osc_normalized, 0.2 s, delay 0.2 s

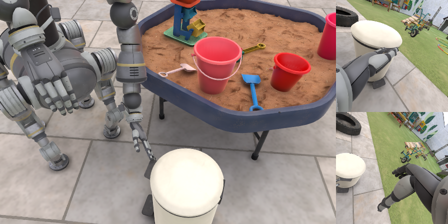R 589 -98 759, 0 0 -100, 100 0 0, 81, tips 13 -10 103, 18 89 104, 3 90 105, -11 90 102, -24 88 86. L 556 50 355, 22 -81 -55, -92 -36 17, 41, tips 58 -74 73, 29 -123 78, 5 -132 82, -19 -124 79, -41 -102 72. Camera 1057 -189 1143, -53 44 -73, 64 77 0

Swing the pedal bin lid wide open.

[0.000, 0.000, 0.000, 0.000, 0.000, 0.000, -1.00, 0.000, 0.000, 0.000, 0.000, 0.000, 0.000, 0.000, 0.000, 0.000, 0.000, 0.000, 0.000, 0.000, 0.000, 0.000, 0.004, -0.011, 0.029, 0.007, 0.009, 0.012, -0.02, 0.000, 0.000, 0.000, 0.000, 0.000, 0.000, 0.000, 0.000, 0.000, 0.000, 0.000, 0.000, 0.000, 0.000, 0.000]
